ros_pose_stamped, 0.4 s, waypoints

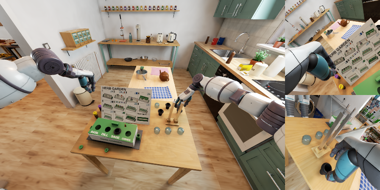R 761 -256 106, -1 1 -100, -45 89 1, 56, tips 22 20 154, 34 96 155, 9 96 154. L 603 395 344, 0 1 -100, -98 20 0, 0, tips 20 -49 152, 26 -65 155, 9 -54 86. Base. Camera 161 10 714, 75 9 -65, 12 -99 0
right_pose: {position: {x: 0.7606, y: -0.2557, z: 0.1062}, orientation: {x: 0.231, y: -0.973, z: -0.005, w: 0.002}}
right_gripper: {position: 0.0556}
right_thumb: {thumb_x: 0.0217, thumb_y: 0.0199, thumb_z: 0.1535}
right_index: {index_x: 0.0341, index_y: 0.0961, index_z: 0.1546}
right_middle: {middle_x: 0.0091, middle_y: 0.0957, middle_z: 0.1542}
left_pose: {position: {x: 0.6028, y: 0.3951, z: 0.3442}, orientation: {x: -0.631, y: 0.776, z: 0.003, w: 0.002}}
left_gripper: {position: 0.0000}
left_thumb: {thumb_x: 0.0195, thumb_y: -0.0488, thumb_z: 0.1522}
left_index: {index_x: 0.0257, index_y: -0.0650, index_z: 0.1546}
left_middle: {middle_x: 0.0086, middle_y: -0.0544, middle_z: 0.0856}
base: {forward: 0.0000, left: 0.0000, turn_left: 0.000}

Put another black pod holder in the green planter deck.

right_pose: {position: {x: 0.7610, y: -0.2549, z: 0.0999}, orientation: {x: 0.230, y: -0.973, z: -0.002, w: 0.002}}
right_gripper: {position: 0.0566}
right_thumb: {thumb_x: 0.0214, thumb_y: 0.0193, thumb_z: 0.1531}
right_index: {index_x: 0.0341, index_y: 0.0975, index_z: 0.1547}
right_middle: {middle_x: 0.0091, middle_y: 0.0972, middle_z: 0.1541}
left_pose: {position: {x: 0.6028, y: 0.3956, z: 0.3438}, orientation: {x: -0.631, y: 0.776, z: 0.002, w: 0.002}}
left_gripper: {position: 0.0002}
left_thumb: {thumb_x: 0.0213, thumb_y: -0.0519, thumb_z: 0.1522}
left_index: {index_x: 0.0261, index_y: -0.0633, index_z: 0.1541}
left_middle: {middle_x: 0.0085, middle_y: -0.0543, middle_z: 0.0860}
base: {forward: 0.0000, left: 0.0001, turn_left: 0.000}
